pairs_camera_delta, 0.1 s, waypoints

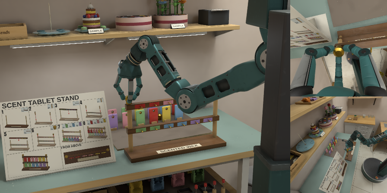R -66 5 1456, -5 92 38, 93 18 -31, 28, tips 0 -23 152, 20 12 153, -18 10 152. Base. Camera 667, -3 -96 -28

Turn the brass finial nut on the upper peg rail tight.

position x=+1 y=+0 z=+0 rotation rx=-0.6 ry=-19.7 rz=-5.7 grip=+3 thumb thumb_x=+0 thumb_y=-2 thumb_z=+0 index index_x=+2 index_y=+1 index_z=+0 middle middle_x=-2 middle_y=+1 middle_z=+0 | base forward=+0 left=+0 turn_left=+0.0
